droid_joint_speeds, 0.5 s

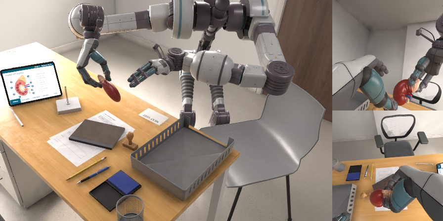R joints 15 79 45 116 81 -94 96, 596 -546 239, 21 56 -80, 38 -80 -47, 18, tips 21 37 153, 30 76 154, 6 74 154. L joints 113 1 -92 113 -10 -75 127, 598 -425 236, 39 -79 -47, -80 -3 -60, 92, tips 21 -2 154, 30 -114 155, 6 -114 154. Torso joints 282. Camera 1659 -387 839, -82 8 -57, 6 100 4

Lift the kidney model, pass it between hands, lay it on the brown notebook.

[0.00, 0.01, -0.01, 0.00, 0.00, 0.01, 0.03, 0.98, 0.000, 0.000, 0.000, 0.000, 0.000, 0.000, 0.000, 0.000, 0.000, -0.01, -0.02, 0.00, -0.02, 0.01, -0.01, 0.00, 0.23, 0.000, 0.000, 0.000, 0.000, 0.000, 0.000, 0.000, 0.002, 0.000, 0.000]
